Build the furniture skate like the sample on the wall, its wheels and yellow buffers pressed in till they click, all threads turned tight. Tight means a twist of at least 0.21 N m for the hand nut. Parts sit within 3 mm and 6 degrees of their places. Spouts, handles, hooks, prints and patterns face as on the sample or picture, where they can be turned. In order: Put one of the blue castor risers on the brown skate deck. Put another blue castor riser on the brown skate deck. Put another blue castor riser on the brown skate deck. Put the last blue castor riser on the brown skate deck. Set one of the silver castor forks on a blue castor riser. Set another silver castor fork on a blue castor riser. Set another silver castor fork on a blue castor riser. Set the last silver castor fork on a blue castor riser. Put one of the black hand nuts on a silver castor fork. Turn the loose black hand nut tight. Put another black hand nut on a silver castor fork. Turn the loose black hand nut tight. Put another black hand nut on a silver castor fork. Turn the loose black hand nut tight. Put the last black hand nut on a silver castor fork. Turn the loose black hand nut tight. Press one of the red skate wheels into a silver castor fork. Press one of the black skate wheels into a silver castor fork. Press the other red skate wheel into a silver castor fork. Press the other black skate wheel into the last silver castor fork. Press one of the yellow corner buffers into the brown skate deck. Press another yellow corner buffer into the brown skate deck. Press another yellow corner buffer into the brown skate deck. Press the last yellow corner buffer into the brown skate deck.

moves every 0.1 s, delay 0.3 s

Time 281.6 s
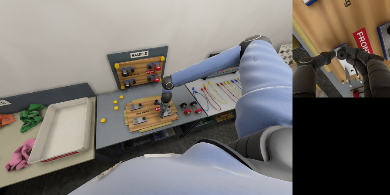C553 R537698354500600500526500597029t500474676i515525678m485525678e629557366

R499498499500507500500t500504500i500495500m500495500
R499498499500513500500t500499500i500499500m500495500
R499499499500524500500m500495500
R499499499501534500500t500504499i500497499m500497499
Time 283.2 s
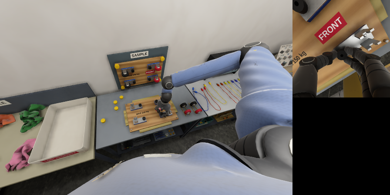C553 R536699355500600500585500448016t500479676i515518678m485517678e632564363

R500498500501547500500
R501499499500547500500e507505495
R501498499500547501500
R501498499501547500500e506503496
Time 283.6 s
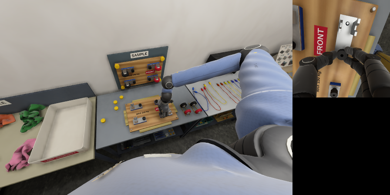C553 R537699356500600500530500404016t500479676i515518678m485517678e633566362

R501499499501547500500
R501499499500547500500
R501498498500547500500e505503496
R501499498501547500500
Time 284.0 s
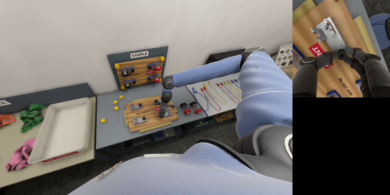C553 R537699356500600500460500408016t500479676i515518678m485518678e635569361

R500499498501547500500
R500498498500547500500e505505496
R500499498500548500500
R500499498501548500500e504503497
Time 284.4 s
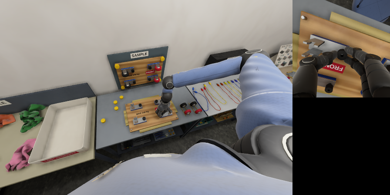C553 R537699355500600500410500457016t500479676i515518678m485518678e636571360

R500498498501547500500
R499499498500547500500
R499499498500547500500e503505497
R499498498500547500500
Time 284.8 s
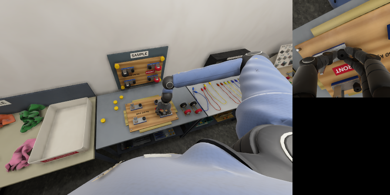C553 R537699355500600500404500527016t500479676i515518678m485518678e637573359

R499499498500547500500
R499499498500547500500e503503497
R499498498500542500500
R499498498500524500500
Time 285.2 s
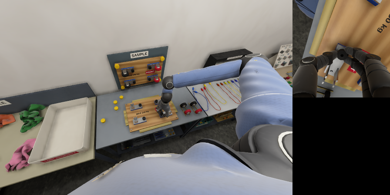C553 R537699355500600500444500583016t500479676i515518678m485518678e637575358

hold
hold
R499499499t500514494i500488495m500489496
R499500499t500506498i500495498m500495498
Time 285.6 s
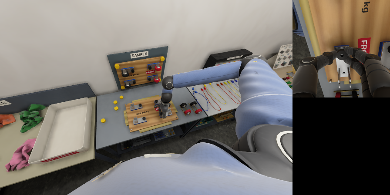C553 R537699354500600500489500599016t500479676i515518678m485518678e637577357

R500499498500498500500t500499500i500501500m500501500
R500498498500495500500t500498500i500502500m500502500
R500498499500484500500t500497500i500503500m500503500
R500497499500472499500t500496500i500503500m500504500
R500497499500461499500i500503500e500493502
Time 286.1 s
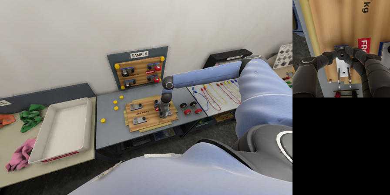C553 R537699355500600500487500599019t500478676i515520678m485519678e637577357

R499497499500455500500
R499497500500452500500t500501500
R500497500500452499500t500501500i500501500m500502500e502493501
R500497500500452499500t500500501
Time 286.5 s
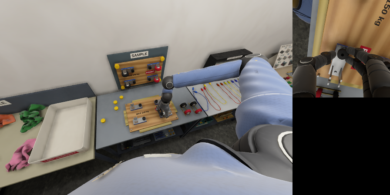C553 R537699355500600500443500582027t500474676i515524678m485523678e637575358

R499497500500452499500t500499500
R499497500500451500500t500499500e501493500
R499497500500451500500
R499497500500452500500
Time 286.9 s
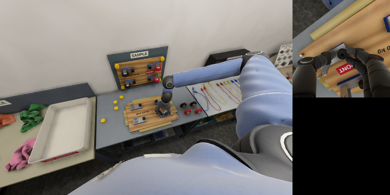C553 R537698355500600500403500524027t500474677i515524678m485524678e637573359

R499498499500452499500
R499498500500452499500e498495502
R498499500500452499500
R498499499500452500500
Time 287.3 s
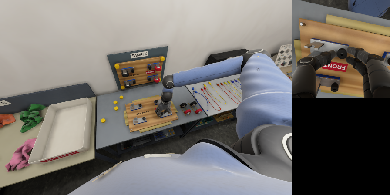C553 R537697355500600500412500453028t500474676i515525678m485525678e636570359

R499499499500452500500e501494500
R499498499500451500500
R498498499500451499500
R498499498500452499500e499495502
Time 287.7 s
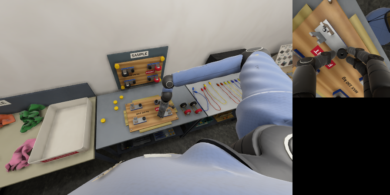C553 R537697355500600500466500406028t500474676i515525678m485525678e635569360

R498499499500452500500
R499499499500452500500
R499499498500452500500e501495500
R498500498500452499500
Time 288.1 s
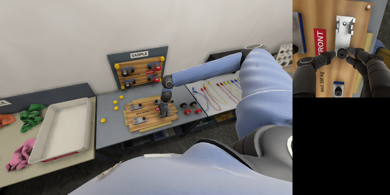C553 R537697356500600500537500407028t500474676i515525678m485525678e633566362

R498500498500451499500
R499500498500451500500e499495500
R500500498500452500500
R499500498500452500500
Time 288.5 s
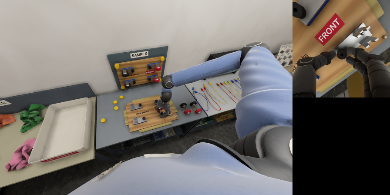C553 R536698355500600500590500456028t500474676i515525678m485525678e632564363

R499500498500452500500e499496500
R500500498500452499500
R500500498500452499500
R500501498500461500500
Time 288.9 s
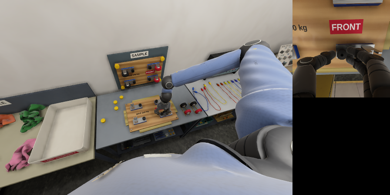C553 R536698355500600500596500527028t500474676i515525678m485525678e631562364

R499499499500480500500e503498499
R500499499500494500500
hold
hold
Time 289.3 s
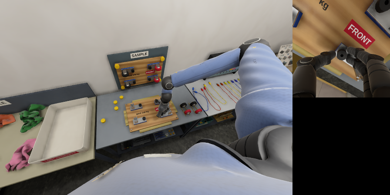C553 R537699355500600500562500578028t500474676i515525678m485525678e630560365

R499498498500502500500t500505500i500495500m500495500
R499498498500503500500
R499499499500507500500i500495500m500495500
R499499500500513500500t500505500i500494500m500495500
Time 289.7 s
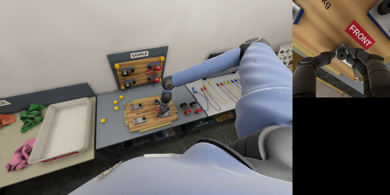C553 R537699355500600500561500579028t500474676i515525678m485525678e630560365

R499499500500524500500t500499500i500499500m500495500e503502498
R499499499501534500500t500501500i500499500m500499500
R499499499501542500500t500509497i500494498m500495498
R499499499500545500500t500517493i500488495m500489495e504505497
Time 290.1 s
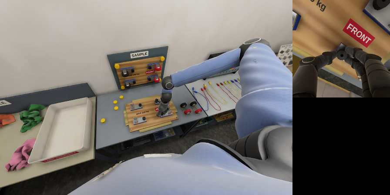C553 R536699355500600500573500569019t500478677i515519679m485520679e630560365

R499499500500547501500t500522490i500484493m500484493
R499498500500549501500t500521491
R500498500500549500500i500485494e506505496
R500498500500549500500
